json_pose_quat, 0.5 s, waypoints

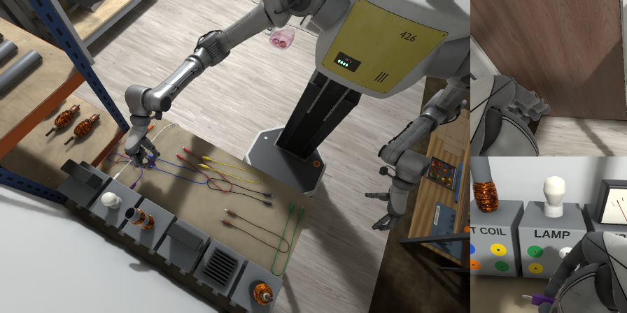R 599 -477 900, 12 51 -85, 97 -24 0, 0, tips 18 39 122, 19 62 123, 7 49 68, -11 46 60. L 332 326 848, 12 -17 -98, -82 -58 0, 104, tips 9 10 133, 25 -112 135, 7 -113 135, -11 -113 131. Base. Camera 763 -117 1720, -38 -12 -92, -48 88 8
{"right": {"position": [0.599, -0.477, 0.900], "rotation": [0.171, -0.758, -0.591, -0.215], "gripper": 0.000, "thumb": [0.018, 0.039, 0.122], "index": [0.019, 0.062, 0.123], "middle": [0.007, 0.049, 0.068], "ring": [-0.011, 0.046, 0.060]}, "left": {"position": [0.332, 0.326, 0.848], "rotation": [0.048, 0.883, -0.458, 0.093], "gripper": 0.104, "thumb": [0.009, 0.010, 0.133], "index": [0.025, -0.112, 0.135], "middle": [0.007, -0.113, 0.135], "ring": [-0.011, -0.113, 0.131]}, "base": [0.000, 0.000, 0.000]}

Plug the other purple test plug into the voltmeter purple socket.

{"right": {"position": [0.585, -0.534, 0.942], "rotation": [0.112, -0.877, -0.391, -0.256], "thumb": [0.020, 0.060, 0.113], "index": [0.023, 0.044, 0.112]}, "left": {"rotation": [0.049, 0.883, -0.458, 0.093]}}
